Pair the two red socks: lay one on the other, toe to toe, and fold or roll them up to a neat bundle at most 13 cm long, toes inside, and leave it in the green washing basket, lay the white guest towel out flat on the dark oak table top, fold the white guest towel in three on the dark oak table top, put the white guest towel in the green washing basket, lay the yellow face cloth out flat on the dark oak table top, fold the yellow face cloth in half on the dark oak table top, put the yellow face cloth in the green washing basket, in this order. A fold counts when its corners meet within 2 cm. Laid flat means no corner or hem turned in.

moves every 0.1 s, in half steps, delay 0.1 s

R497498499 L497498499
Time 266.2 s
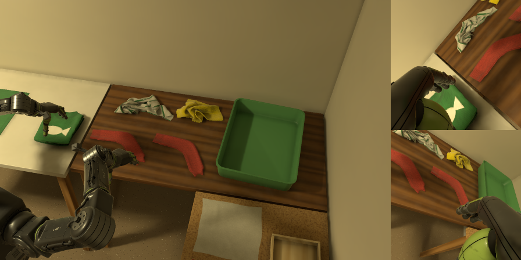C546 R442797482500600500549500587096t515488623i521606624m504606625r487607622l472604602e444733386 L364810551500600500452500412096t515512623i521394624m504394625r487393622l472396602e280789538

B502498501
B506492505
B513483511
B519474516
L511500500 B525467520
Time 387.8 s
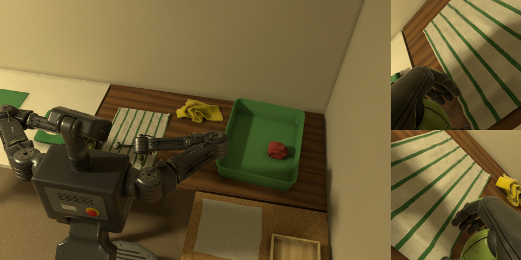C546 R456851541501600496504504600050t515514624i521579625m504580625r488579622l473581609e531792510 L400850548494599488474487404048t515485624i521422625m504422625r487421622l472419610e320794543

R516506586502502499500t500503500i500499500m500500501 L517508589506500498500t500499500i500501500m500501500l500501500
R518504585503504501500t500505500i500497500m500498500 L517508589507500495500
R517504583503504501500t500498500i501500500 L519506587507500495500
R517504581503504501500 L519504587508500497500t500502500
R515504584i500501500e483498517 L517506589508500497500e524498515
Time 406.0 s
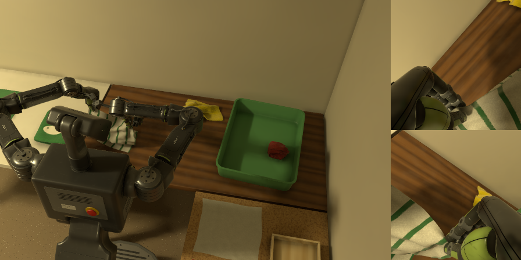C546 R439825572500600499536500593000t515535626i520549625m504551627r488547622l472549609e505778529 L394825598500600500455500411000t515462625i521447626m503450627r488454622l472451609e315783540

R467458544502512499500 L479458571500508500500
R466458546502510499500 L481456571502510499500
R466458546502510499500 L481456571502510499500
R471462542501510502500 L481460566503508501500
R483474523501506502500 L489474540503504501500
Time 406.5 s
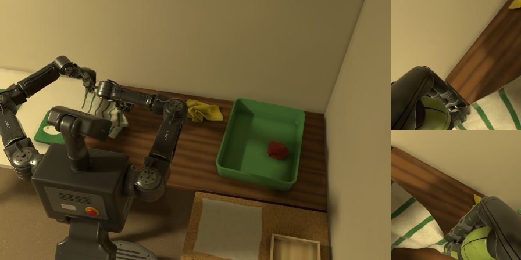C546 R430815585500600500545500589000t515535626i520549625m504551627r488547622l472549609e490773534 L388814618500600500448500415000t515462625i521447626m503450627r488454622l472451609e322779544

R496490506
hold
R502498495502500499500
hold
hold
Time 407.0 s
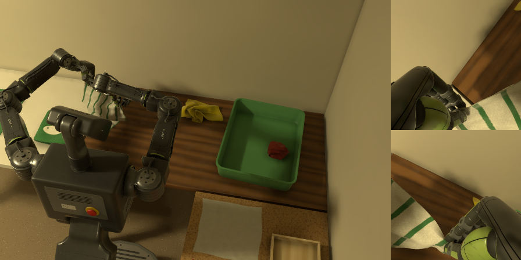C546 R427812588500600500548500588000t515535626i520549625m504551627r488547622l472549609e486772535 L386811623500600500446500416000t515462625i521447626m503450627r488454622l472451609e325779546

hold
hold
hold
hold
hold
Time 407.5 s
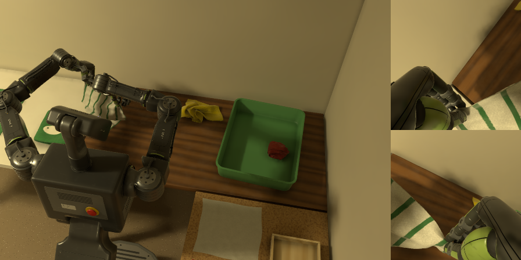C546 R427812588500600500548500588000t515535626i520549625m504551627r488547622l472549609e485772535 L386812623500600500446500416000t515462625i521447626m503450627r488454622l472451609e325779546

hold
hold
hold
hold
hold
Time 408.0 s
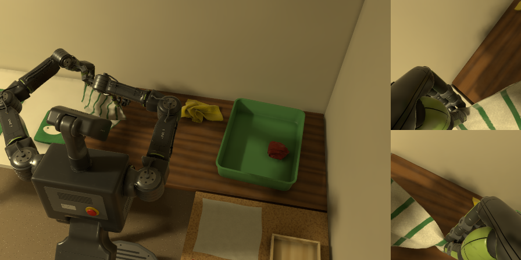C546 R427812588500600500548500588000t515535626i520549625m504551627r488547622l472549609e486772535 L386812623500600500446500416000t515462625i521447626m503450627r488454622l472451609e325779546

hold
hold
hold
hold
hold
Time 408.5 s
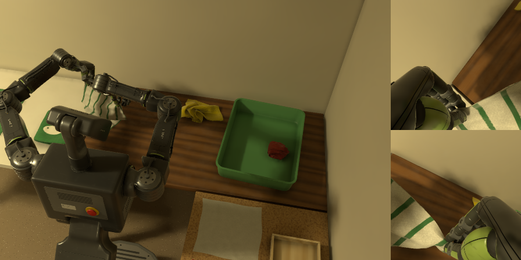C546 R427812588500600500548500588000t515535626i520549625m504551627r488547622l472549609e486772535 L386812623500600500446500416000t515462625i521447626m503450627r488454622l472451609e325779546

hold
hold
hold
R530478500500492500500e527488492 L530500483495496487500
R556458503500484500500e557476482 L559504468491492476500
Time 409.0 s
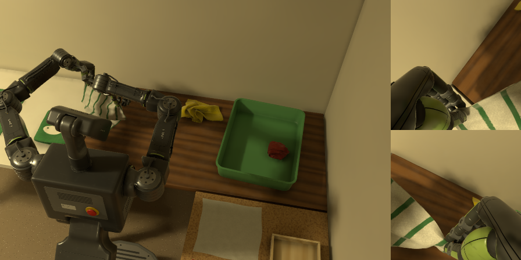C546 R428811588500600500547500588000t515535626i520549625m504551627r488547622l472549609e486772535 L387812623501600500446501416000t515462625i521447626m503450627r488454622l472451609e325779546

R568450505500482500500 L569506460492490471500t501484495e495512498
R565452504500482500500 L569506460492488471500
R563452503500482500500 L565508462492488471500
R563452505500482500500 L567508463491490469500
R564452507500482500500 L567508463491490469500
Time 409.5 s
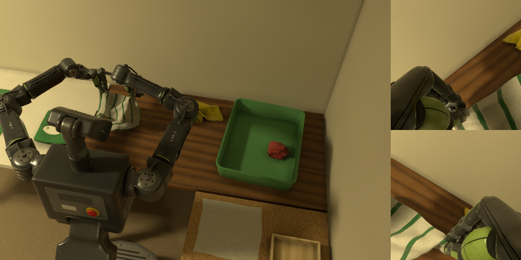C546 R445799590500600500531500595000t515535626i520549625m504551627r488547622l472549609e501767529 L406814613528596493456507410000t514462625i521447626m503450627r488454622l472451609e324782546

R565454504500482500500 L567508461489490470500
R565454504500482500500 L569508460490490472500
R563454505500482500500 L569508460492490471500
R563452505502482499500 L569510460491490469500e510520505
R559454504499482498500 L561510463492490471500r500499500e510524503
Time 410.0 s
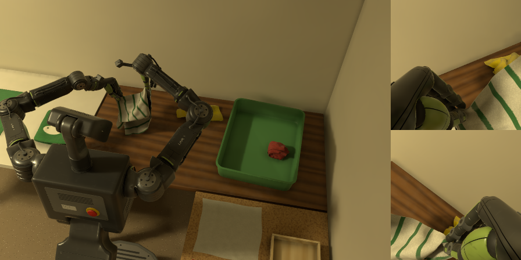C546 R462787592500600500514500599000t516535626i520549625m504551627r488547622l472549609e514765522 L425816603554583489467509406000t514462625i521447626m503450627r488454622l472451609e325789546

R537472502500490500500 L536504476496494482500t501492497i500503499m500499499r499493501l499494501e507520502
R513490500 L509500490497498492500t501506499i500490500m500488499r499484501l498485501e500506500
L493498498t501516499i500483500m501483499r499477500l499477501e497502499
L491496499499500498500t500519500i500481499m501480500r500482499l500484500e495500498
L494498500t500513500m501487500r501489499l501492499e497504497
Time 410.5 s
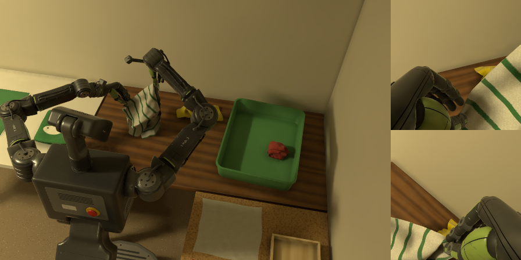C546 R469782592500600500508500600000t516535626i520549625m504551627r488547622l472549609e518764518 L432817599564576488471509405011t515466624i521440626m504440626r487439623l470437611e326792547

L494500500i500495499r501495499l502495499e497506497
L494498500501500497500e495498498
L493500498r500499500e495502498
L495496498
L495496498499500498500
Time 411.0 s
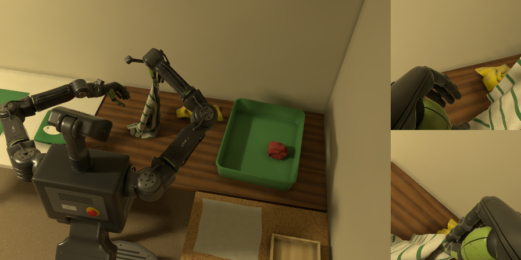C546 R469782592500600500508500600000t516535626i520549625m504551627r488547622l472549609e518764518 L430817599565575488472510405036t515479624i521428625m504427626r488427621l473426610e324793546

L495500498
R501494497 L495496498499500498500
R503470497 L498490494499500492500
R505444496 L500484489498500484500
R507432495 L503482484497500480500
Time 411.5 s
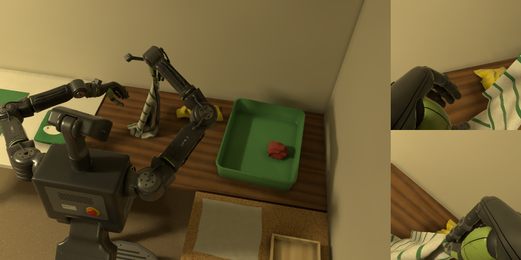C546 R469780592500600500508500600000t516535626i520549625m504551627r488547622l472549609e517763518 L429816599567573488472510405036t515479624i521428625m504427626r488427622l473426610e323793545

R507434495499500498500e482462496 L503480484497500480500
R508434497 L503482486495500481500
R508438497 L504482488495500481500
R506460498 L503488490498500488500
hold
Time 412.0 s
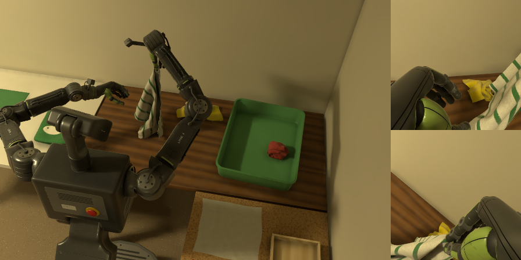C546 R471761592500600500508500600000t516535626i520549625m504551627r488547622l472549609e512753518 L430811596580558485474511404036t515479624i521428625m504427626r487427622l473426610e319797542

hold
R501498497
L501498497
hold
hold
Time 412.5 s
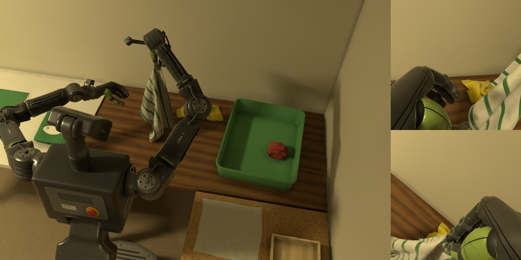C546 R471761592500600500508500600000t516535626i520549625m504551627r488547622l472549609e511752518 L430811595580557485474511404036t515479624i521428625m504427626r487427622l473426610e319797542

L502496495
hold
hold
hold
hold
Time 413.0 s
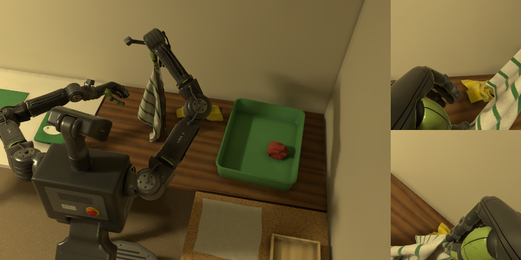C546 R471761592500600500508500600000t516535626i520549625m504551627r488547622l472549609e511752518 L430811595580558485474511404036t515479624i521428625m504427626r487427622l473426610e319797542

hold
hold
hold
hold
hold
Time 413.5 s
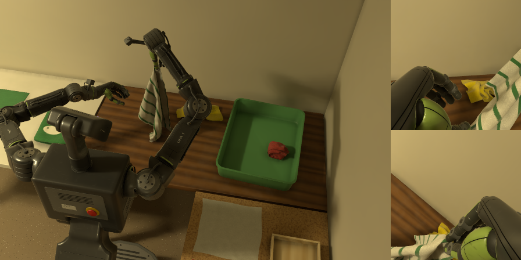C546 R471761592500600500508500600000t516535626i520549625m504551627r488547622l472549609e511752518 L430811595580558485474511404036t515479624i521428625m504427626r487427622l473426610e319797542

hold
hold
hold
hold
hold
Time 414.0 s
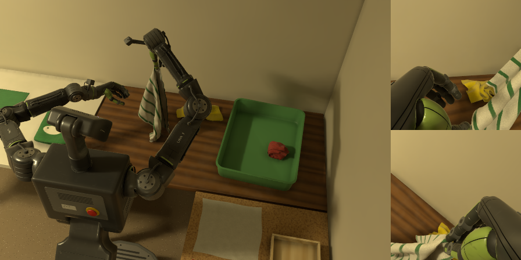C546 R471761592500600500508500600000t516535626i520549625m504551627r488547622l472549609e511752518 L430811595580558485474511404036t515479624i521428625m504427626r487427622l473426610e319797542

hold
hold
hold
hold
hold
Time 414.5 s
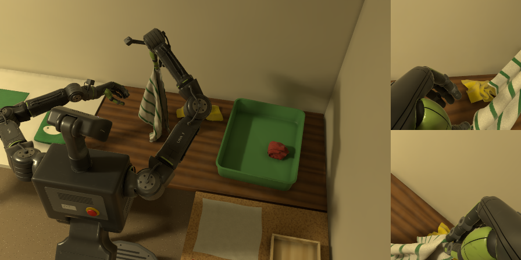C546 R471761592500600500508500600000t516535626i520549625m504551627r488547622l472549609e511752518 L430811595580558485474511404036t515479624i521428625m504427626r487427622l473426610e319797542

hold
hold
hold
hold
hold
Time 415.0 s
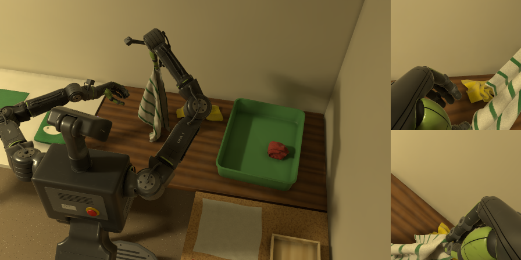C546 R471761592500600500508500600000t516535626i520549625m504551627r488547622l472549609e511752518 L430811595580558485474511404036t515479624i521428625m504427626r487427622l473426610e319797542

hold
hold
hold
hold
hold
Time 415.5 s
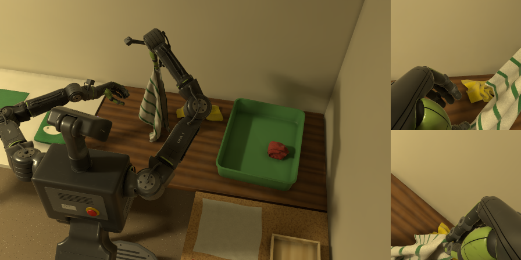C546 R471761592500600500508500600000t516535626i520549625m504551627r488547622l472549609e511752518 L430811595580558485474511404036t515479624i521428625m504427626r487427622l473426610e319797542

hold
hold
hold
hold
R500492494500484500500 L504492499t500498500m500501500r500501500l500501500
R500488489500468500500 L504484501t500494499i500502500m500502499
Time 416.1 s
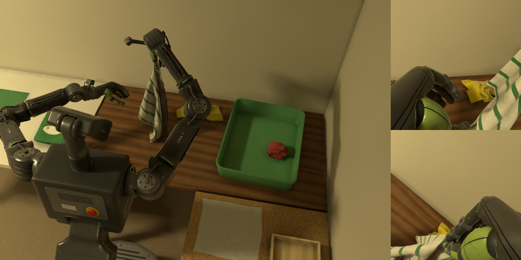C546 R471761592500600500506500600000t516535626i520549625m504551627r488547622l472549609e511752518 L430811595580558485474511404036t515479624i521428625m504427626r487427622l473426610e319797542

R502488489500464500500 L506480500t500497500i500501500
R500486487500464500500 L506480500t500501500m500501500
R498486488500464500500 L506480500
R498486488500464500500 L506480500
R500486487500462500500 L506482500
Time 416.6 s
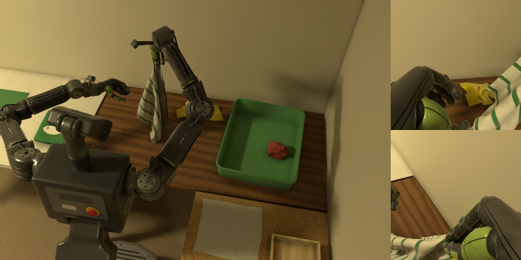C546 R470757589500600500472500596000t516535626i520549625m504551627r488547622l472549609e513754517 L432806596580558485474511404033t515477624i521429625m505429625r488428622l473426610e320795543

R500488487500462500500 L504482501
R500488489500464500500 L504482501
R498486490500468500500 L504482501
R499490492500478500500 L504488499
R498496494
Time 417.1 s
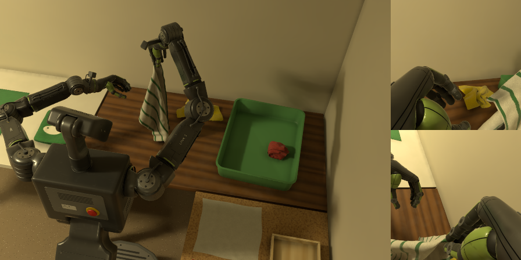C546 R470754587500600500443499582000t516535626i520549625m504551627r488547622l472549609e513755518 L433802597580558485474511404034t515478624i521429625m505429625r488428622l473426610e322794544

hold
hold
hold
hold
hold
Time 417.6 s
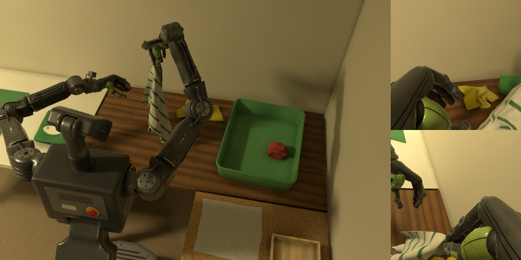C546 R470755587500600500441500581000t516535626i520549625m504551627r488547622l472549609e512755519 L433802596580558485474511404034t515478624i521429625m505429625r488428622l473426610e322794544

hold
hold
hold
hold
hold
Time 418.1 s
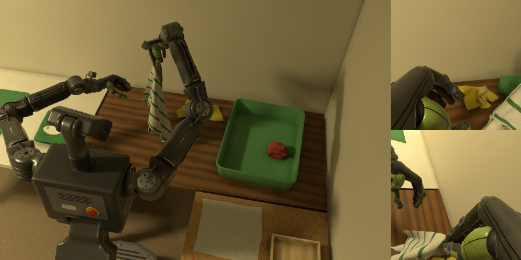C546 R470755587500600500442500581000t516535626i520549625m504551627r488547622l472549609e512755519 L433802596580558485474511404034t515478624i521429625m505429625r488428622l473426610e322794544

hold
hold
hold
hold
hold
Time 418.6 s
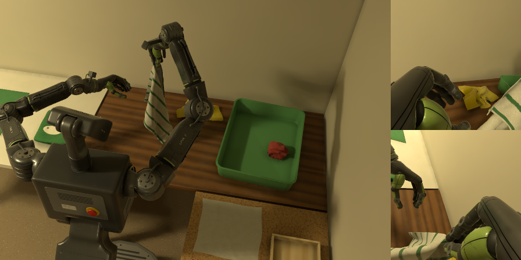C546 R470755587500600500442500581000t516535626i520549625m504551627r488547622l472549609e512755519 L433802596580558485474511404034t515478624i521429625m505429625r488428622l473426610e322794544

hold
hold
hold
hold
hold
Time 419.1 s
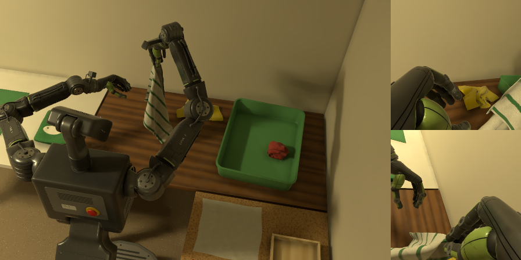C546 R470755587500600500442500581000t516535626i520549625m504551627r488547622l472549609e512755519 L433802596580558485474511404034t515478624i521429625m505429625r488428622l473426610e322794544

hold
hold
hold
hold
hold
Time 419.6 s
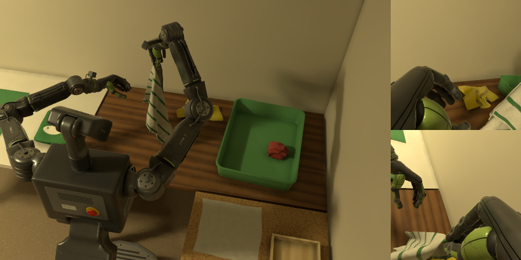C546 R470755587500600500442500581000t516535626i520549625m504551627r488547622l472549609e512755519 L433802596580558485474511404034t515478624i521429625m505429625r488428622l473426610e322794544

hold
hold
hold
hold
hold
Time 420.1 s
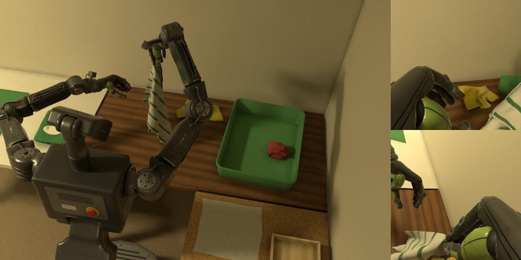C546 R470755587500600500442500581000t516535626i520549625m504551627r488547622l472549609e512755519 L433802596580558485474511404034t515478624i521429625m505429625r488428622l473426610e322794544

hold
hold
hold
hold
hold
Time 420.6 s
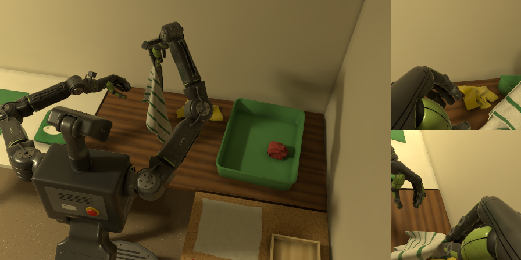C546 R470755587500600500442500581000t516535626i520549625m504551627r488547622l472549609e512755519 L433802596580558485474511404034t515478624i521429625m505429625r488428622l473426610e322794544

hold
hold
hold
hold
hold
